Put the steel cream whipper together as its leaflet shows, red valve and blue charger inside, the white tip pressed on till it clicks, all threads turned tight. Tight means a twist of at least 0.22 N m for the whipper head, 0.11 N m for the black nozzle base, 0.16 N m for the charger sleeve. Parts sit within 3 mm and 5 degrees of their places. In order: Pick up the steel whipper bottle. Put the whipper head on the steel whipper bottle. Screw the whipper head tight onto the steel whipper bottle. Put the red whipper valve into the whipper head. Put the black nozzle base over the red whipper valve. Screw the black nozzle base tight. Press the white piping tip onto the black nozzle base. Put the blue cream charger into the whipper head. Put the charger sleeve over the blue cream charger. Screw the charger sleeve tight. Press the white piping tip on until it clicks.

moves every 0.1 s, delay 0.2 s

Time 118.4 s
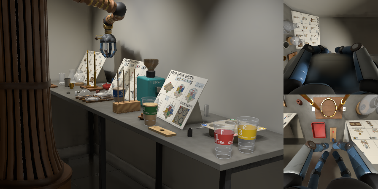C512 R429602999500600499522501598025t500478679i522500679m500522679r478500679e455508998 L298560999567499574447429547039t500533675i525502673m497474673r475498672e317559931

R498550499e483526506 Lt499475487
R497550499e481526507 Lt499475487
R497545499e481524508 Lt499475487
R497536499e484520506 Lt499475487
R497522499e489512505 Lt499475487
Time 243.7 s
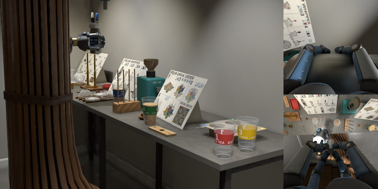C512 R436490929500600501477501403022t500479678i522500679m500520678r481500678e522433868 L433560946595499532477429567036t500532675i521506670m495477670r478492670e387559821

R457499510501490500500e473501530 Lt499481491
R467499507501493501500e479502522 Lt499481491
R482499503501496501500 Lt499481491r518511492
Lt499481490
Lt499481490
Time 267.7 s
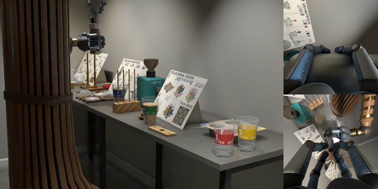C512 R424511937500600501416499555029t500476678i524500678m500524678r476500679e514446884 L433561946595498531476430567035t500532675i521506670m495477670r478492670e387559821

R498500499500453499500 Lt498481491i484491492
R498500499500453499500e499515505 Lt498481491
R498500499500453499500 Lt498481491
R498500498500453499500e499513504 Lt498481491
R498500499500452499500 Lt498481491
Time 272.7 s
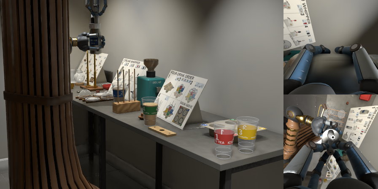C512 R424514937501600501600499498021t500479679i520497678m502520678r479502679e502413875 L433561946595499531477429567035t500532675i521506670m495477670r478492670e387560822

R498502499500481500500t500499500i502501500m500502500r498500500e519542514 Lt498481491
R498504499500477499500t500499500e518549516 L499498499t498481491
R498503500500478499500t500505497i494503497m497494497r507498496e514547515 Lt498481491
R498502500500487499500t500515493i480503490m497481490r521498490 Lt498481491
Rt500522487i469502481m498470481r531498481 Lt498481491
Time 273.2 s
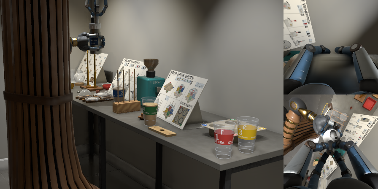C512 R424515937500600501598499522026t500476679i523497678m503522678r477502679e510430880 L433561946595498532477429567035t500532675i521506670m495477670r478492670e387559822

R497499498500499500500i472500483m500472483 Lt498481491
R497499498t500516491i479499487m500478487r524499486 Lt498481491
Ri479499488m500479488 Lt498481491
Rt500518490i476499486m500476485r527498484 Lt498481491
Rt500520488i473499483m500473483r530498481 Lt498481491
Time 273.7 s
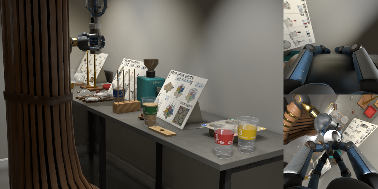C512 R424516937500600501594499533021t500479678i519499677m501519677r479502678e512436882 L433560946595498532476429567035t500532675i521506670m495477670r478492670e387559821

Rt500523486i470499480m500470480r533499478 Lt498481491
R498499499500502499500 Lt498481491
R498499498500509499500i470498480 Lt498481491i485490494
R498499499500515500500 Lt498481491
R498499499501518500500 Lt498481490i485490493
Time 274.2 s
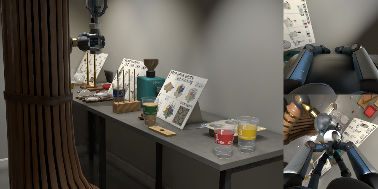C512 R424516937501600501595499532021t500479678i519499677m502519677r479503678e511436882 L433561946595498532476429567035t500532675i521506670m495477670r478492670e388559821

R499500499501518500500r531496479 Lt498481490
R499499499500517500500t500517491i477502486m496478487r523495486 Lt498481491
R499499499500517500500t500516491i478504487m494480488r521494488 Lt498481491
R498499500500517500500r520493488 Lt498481491
R498499500500517500500t500518490i475506485m491477486r523491486 Lt498481491
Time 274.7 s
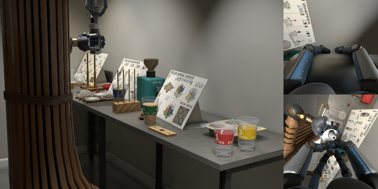C512 R424516937501600501600499501020t500479678i520494677m506518677r481505677e511433881 L433561946595498531477430567035t500532675i521506670m495477670r478492670e387559822

R498499499500517500500t500521488i473508483m491474484r526489483e497492498 Lt498481491
R498499498500516500500t500523486i472509481m490472481r530488480e495486496 Lt498481491
R498499498500514500500i473511482r530486480e487467491 Lt498481491
R498499499500511500500i473513482m488473482r530484480e480455488 Lt498481491
R498498500500508500500i474514483m487473482r530481480e482463489 Lt498481491
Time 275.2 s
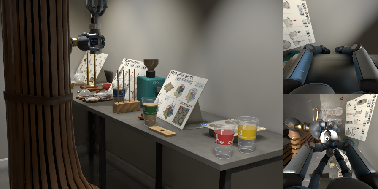C512 R424516937501600501595500470018t500479678i517492676m508517676r481509677e509429880 L433560946595498531477429567035t500532675i521506670m495477670r478492670e387560822

R499498500500505500500i475515483m486473482r530480479 Lt498481491
Ri475516483r530479479e497494498 Lt498481491
Ri475517483m485473482r531478479 Lt498481491
R499499499501501500500 Lt498481491
Ri475519483m484474482r531477478 Lt498481491
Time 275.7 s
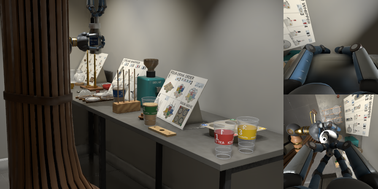C512 R424516937500600500591500459018t500479678i516491676m508517676r481509677e502414876 L433560946595498531477429567035t500532675i521506670m495477670r478492670e387560822

Rt500521487i476514484m489474483r531481479 Lt498481491
Rt500510495i489504494m496489494r515492492 Lt498481491
Rt500499500i500499500m501500500r500501500 Lt498481490
Rt500499500i501500500m500501500r499500500 Lt498481490
Rt500499500i501501500m499502500r498499500 Lt498481491
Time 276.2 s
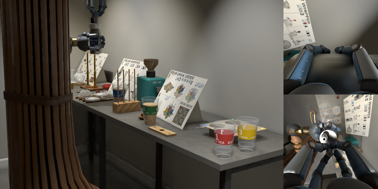C512 R424516937500600501591500459018t500479678i516491676m507517676r480509677e502413876 L433560946595498531477429567035t500532675i521506670m495477670r478492670e387560822

R499499499t500499499i502501499 Lt498481491
Rr499499499 Lt498481491
Rt500499499i501501499m499501499 Lt498481491
Ri500501500m500501500r499499500 Lt498481491
R498490499 Lt498481491
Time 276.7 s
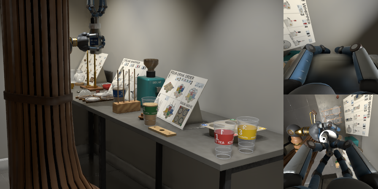C512 R424516937500600501591500458024t500476678i520491676m508519676r478510677e502413875 L433561946595498531477430567035t500532675i521506670m495477670r478492670e387559822

R498477499e506504498 Lt498481491
R498473498e508506498 Lt498481491i484490492
R499478498i502502501m498501501r499498501e506507500 Lt498481491
R498486499t500500501i504505502m496503502r498495501e503506501 Lt498481491
Rt500499501i505506502m494504502r498494501 Lt498481491
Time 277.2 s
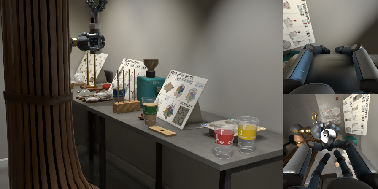C512 R424506937500600501591500458025t500476678i520492676m507520676r477508677e504414874 L433561946595498531476430567035t500532675i521506670m495477670r478492670e387559821

Ri504505502r498494501 Lt498481491i485490493
Ri503503502m497503501 Lt498481491
Ri502502501 Lt498481491r518511491
Rm499502500 Lt498481491 B498499495
Rm499501500r500499500 Lt498481491 B495497484
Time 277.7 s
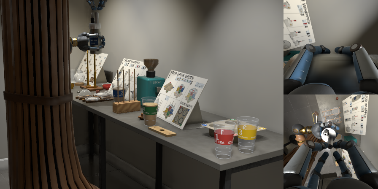C512 R424505937500600501591500458030t500475678i525499679m501524678r475501679e504414874 L433561946595498531476430567035t500532675i521506670m495477670r478492670e387559821

Lt498481491r517511492 B490494470
Lt498481491m509518492 B486492457
Lt498481491r517511493 B482490445
Lt498481491 B479488436
Lt498481491 B477487431
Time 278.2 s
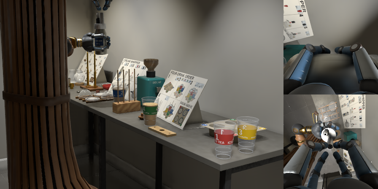C512 R436505926501600501586500449031t500475679i526499679m500525678r475500679e509414858 L446561934598498521484430569035t500532675i521506670m495477670r479492669e388559816

Lt498481491 B476487428
Lt498481491r518511492 B476487427
Lt498481491 B477488430
Lt498481491 B479489437
Lt498481491 B482490446
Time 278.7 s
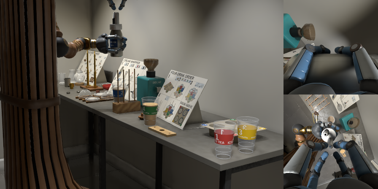C512 R462505889501600501570500428031t500475679i526499679m500526678r475500679e514414807 L474560894600498495503429571035t500532675i521506670m495477670r478492670e386559797

Lt498481491 B486492457
Lt498481491 B490494470
Lt498481491 B495497485
Lt498481491
Lt498481491
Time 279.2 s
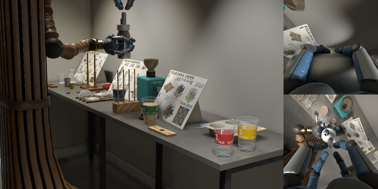C512 R473505864501600501557500418031t500475679i526499679m500526678r475500679e510415771 L485560867598498479514429569035t500532675i521506670m495477670r478492670e382559785

Lt498481491
Lt498481491
Lt498481491
Lt498481491
Lt498481491
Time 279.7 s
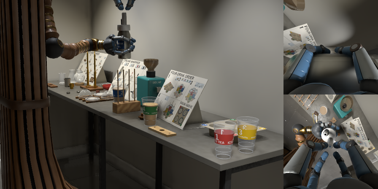C512 R473505865501600501557500418031t500475679i526499679m500526678r475500679e509414770 L485561868598498478514430570035t500532675i521506670m495477670r478492670e382559785

Lt498481491
Lt498481491
Rt500499500i501501500m500501500r499500500 L498499501500500500500t498481491m509519491
R496499504500492500500t500493500i507501500m500507500r493500500e509517506 L498499500t498481491
R495499509500481500500t500488500i512500500m500512500r488500500e521542514 Lt498481491
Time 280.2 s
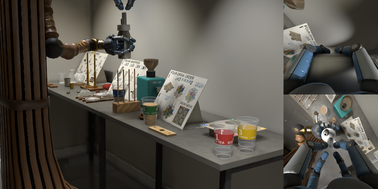C512 R473505865501600501557500418031t500475679i526499679m500526678r475500679e509414769 L485561868598498478514430570035t500532675i521506670m495477670r478492670e382559784

R495500512500475499500t500484500i516500500m500517500r483500500e525557521 Lt498481491
R496500513500474499500t500486501i514500501m500514501r486500501e518550522 Lt498481491
R496500510499481499500t500499500i502500500m500502500r497500500e508528516 Lt498481491
Rt500498500i503500500m500503500r497500500 Lt498481491
Rt500494500i507500500m500507500r493500500 Lt498481491
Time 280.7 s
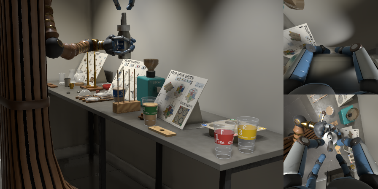C512 R472505870500600501583500444065t500457679i542500679m500542679r458500679e518434776 L485561868598497478514430570035t500532675i521506670m495477670r478492670e382559785

R496498500500500500500t500486500i514500500m500514500r486500500 Lt498481491
R498499500t500485500i515500500m500515500r485500500 Lt498481491
Lt498481491
Ri506500500 Lt498481491
Lt498481491
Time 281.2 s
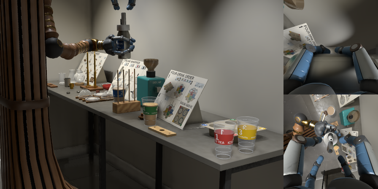C512 R471505870501600500585500447090t500445679i554500679m500554679r446500679e518436778 L485561868598497478513430570035t500532675i521506670m495477670r478492670e382559784

R498508500 Lt498481491
R497521500 Lt498481491
R498531500 Lt498481491
R499534500e505518503 Lt498481491
R499535500e504516503 Lt498481491
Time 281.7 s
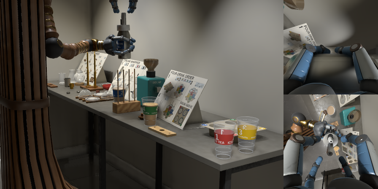C512 R471511871501600500585499447096t500442679i558500679m500558679r442500679e519438779 L485561868598497478513430570035t500532675i521506670m495477670r478492670e382559784

R498534500 Lt498481491
R498531500 Lt498481491
R498526500t500501500i499500500 Lt498481491
R498517500t500505500i495500500m500495500r505500500 Lt498481491
R498507500 Lt498481491
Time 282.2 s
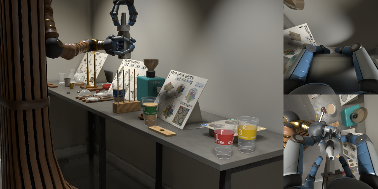C512 R471530871501600500585499447096t500442679i558500679m500558679r442500679e521448781 L485561868598497478513430570035t500532675i521506670m495477670r478492670e382559784

Rt500505500i495500500r505500500 Lt498481491
Rt500505500i495500500m500495500r505500500 Lt498481491
Rt500505500i495500500m500496500r505500500 Lt498481491
Rt500505500i495500500m500496500r505500500 Lt498481491
Rt500505500i495500500m500496500r505500500 Lt498481491
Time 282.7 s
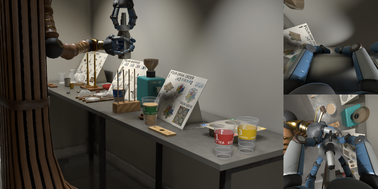C512 R471533871501600500585500447083t500449679i551500679m500552679r449500679e522451781 L485561868598497478513430570035t500532675i521506670m495477670r478492670e382559784

Rt500501500i495500500m500496500r505500500 Lt498481491
Rt500499500i495500500m500496500r500499500 Lt498481491
Rt500502500i499500500m500499500r501500500 Lt498481491
Rt500513496i484500494m500486495r516500494 Lt498481491
Rt500523491i471500487m500472488r531500487 Lt498481491
Rt500528488i462500482m500463483r539500482 Lt498481491
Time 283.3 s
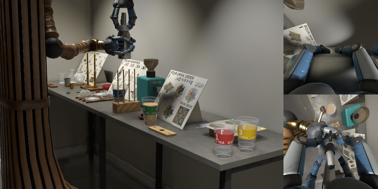C512 R471533871501600500585500447076t500452679i547500679m500547679r452500679e522451781 L485561868598497478513429570035t500532675i521506670m495477670r478492670e382559784

Lt498481491
Lt498481491
Rm499465484 Lt498481491
Lt498481491
Lt498481491
Lt498482491i485493493m506519491r517508492
Lt499491496i493496497m504509496r508504497
Lt500501500i500499500m500500501r500501500
Li501499500m500499500r499500500
Lt500501500i501499500m501499500r499501500
Lt500501499i501498500m501499499r499502500
Rr538498483 Lt500502499i502498500m501498500r498502500
Lt500511501i518496505m504485504r484504505
Lt500521503i531495507m505472507r470505508
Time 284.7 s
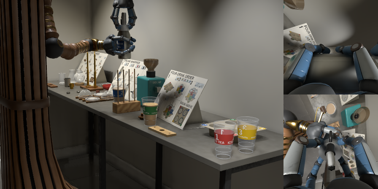C512 R471533871501600501585500447071t500455678i544500678m500545678r454501678e522451781 L485561868598498478514430570042t500535676i524507670m494474671r475490670e382559785

Lt500529503i542494507m506461507r459506508
Lt500519502i527496504m504473504r469508504
Lt500508500i512498501m501488501r487505501
Li502500500
Lt500505500i505500500m500495500r497500500
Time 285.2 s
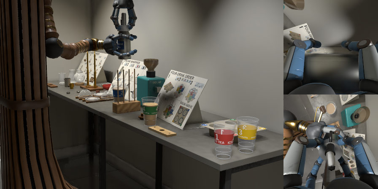C512 R471534871501600500585500447071t500455678i544500678m500545678r454500678e522451781 L485560868598498478514430570105t500563679i561501678m500438679r438497679e382559784

Lt500511500i511500500m500489500r491500500
Lt500516500i516500500m500484500r485500500
hold
hold
hold
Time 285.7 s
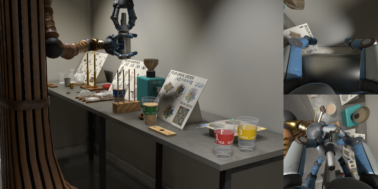C512 R471534871501600500585500447071t500455678i544500678m500545678r454500678e522451781 L485561868598498478514430570132t500576679i575500679m500425679r425500679e382559784

hold
Ri464498483
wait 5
L498500499
hold
hold
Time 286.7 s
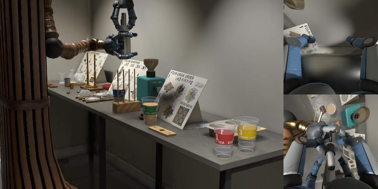C512 R471534871501600500585500447071t500455678i544500678m500545678r454500678e522451781 L485561868598498478514430570140t500580679i579500678m500421679r421500679e382559784

L496499501
L480499504
L463500507
L454500509
L451500511e495506505
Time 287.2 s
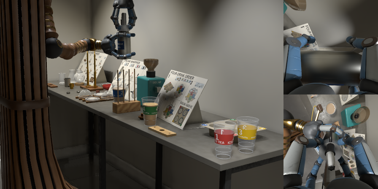C512 R472534871501600500585500447071t500455678i544500678m500545678r454500678e522451781 L480561869598499479514430570140t500580679i579500678m500421679r421500679e381559784

L451500511e496506507
R501497497 L453501510e496508509
R511497482e505497479 L459501509e496509509
R521497465e509496459 L468500507
R527497455e510498447 L483499502
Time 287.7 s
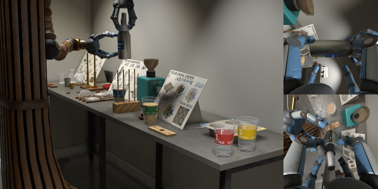C512 R473534868501600500585500447071t500455678i544500678m500545678r454500678e523450777 L452561875598498479514430570140t500580679i580500678m500421679r421500679e377562785

R528497452e507498445 L494499499
R529498453e504500445
R528497455e501500445
R527497455e498501444
R527497455e495501444 L498500501
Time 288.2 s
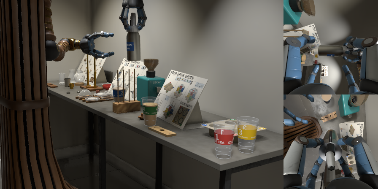C512 R488534845501600501585500447071t500455678i544500678m500545678r454500678e526450753 L448561875598498478514429569140t500580679i580500678m500421679r421500679e376563787

R527498455e492502445
R528497455e489502446
R528497455e486502447
R528497455e483501449
R527497455e481502451
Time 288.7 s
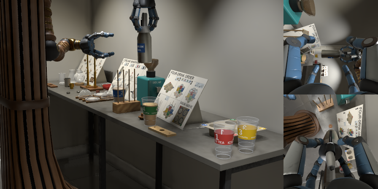C512 R504533820501600501585500447071t500455678i544500678m500545678r454500678e522451721 L448561876598498478514430570140t500580679i580500678m500421679r421500679e376563787

R527497455e479503454
R527497455e477502455
R527497455i465498483m499465484r538497482e476503458
R528497456e477504464
R528497456e476504465
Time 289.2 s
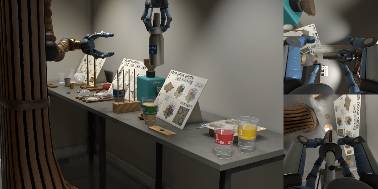C512 R520533795500600501585500447071t500455678i544500678m500545678r454500678e511453694 L448561876598498478514430570140t500580679i580500678m500421679r421500679e376563787

R528497455e476503469
R527497455e476502471
R527497455e477503474
R528496455e479503478
R528496455e481504481
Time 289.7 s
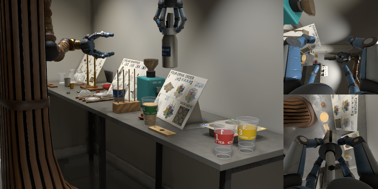C512 R536534770500600501585500447071t500454678i544500678m500545678r454500678e497455675 L448561876598498478514430570140t500580679i580500678m500421679r421500679e376563787

R527497456e482505482
R527497455e484505485
R528497455e486502488
R528501456e490505491
R526507458e492510492
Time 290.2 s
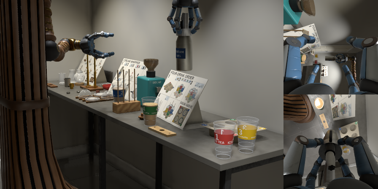C512 R552534745500600501585501447071t500454678i544500678m500545678r454500678e486458664 L448561876598498478514430570140t500580679i580500678m500421679r421500679e376563788

R523519463e495514494
R518531470e499518497
R512539481i465497484r538498482e502524499
R506544491e503528500
R501547498e503527501 Le500500499
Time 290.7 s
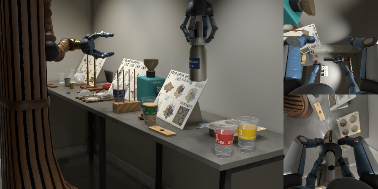C512 R565545724500600501585501447071t500454678i544500678m500545678r454500678e483465660 L448561875598498478514430570140t500580679i580500678m500421679r421500679e376563788

R499548501e504526503
R498548503500500499500e503528503
R498547503e503528504
R498548502e504529506
R498548501e504529507
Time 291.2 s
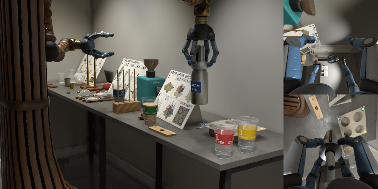C512 R567576723500600501585500447071t500454678i544500678m500545678r454500678e484483661 L448561876598498478514430569140t500580679i580500678m500421679r421500679e376564788

R498547502e504529508
R498545502e503528508
R498537502e502522507
R498528501
R499523501
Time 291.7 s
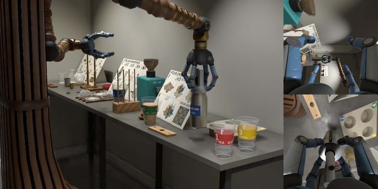C512 R567600723500600501585500447071t500454678i544500678m500545678r454500678e486495664 L448561876598498478514430570140t500580679i580500678m500421679r421500679e376564788

R498521502t499527488i465497484m500466485r539499482
R498519501
R498516501
R499508500
hold
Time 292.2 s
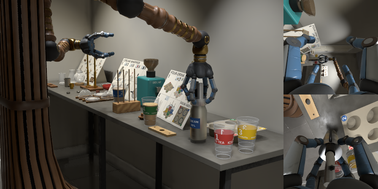C512 R567614723500600501585500447071t500454678i544500678m500545678r454500678e486505668 L448561876598498478514430570140t500580679i580500678m500421679r421500679e376564788

hold
hold
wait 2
R498495501
R498494501
R499494501
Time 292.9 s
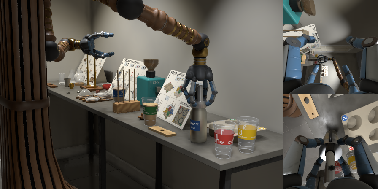C512 R567616723501600501585500447071t500455678i544500678m500545678r454500678e486507668 L448561876598498478514430570140t500580679i580500678m500421679r421500679e376564788

hold
hold
hold
R498498500
R498499500e502498501
